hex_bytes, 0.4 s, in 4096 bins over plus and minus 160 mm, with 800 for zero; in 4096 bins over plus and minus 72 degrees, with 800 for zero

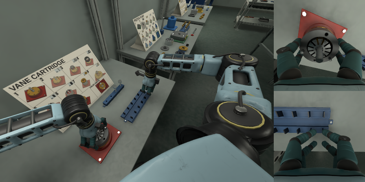R 72 510 433, 0 100 0, 49 0 87, 13, tips 19 -15 131, 19 14 131, -19 14 131, -19 -14 131. L -179 496 164, 0 100 0, 18 0 98, 87, tips 19 51 131, 19 -52 132, -19 -52 131, -19 52 131. Base. Camera 572, 0 76 65, 100 0 0

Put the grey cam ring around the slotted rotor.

78E8669297F780681AE288008008008008008008008008008008008007FC8098048008008000438029087F27F36E17F17F36D67F17F39237F0800800800
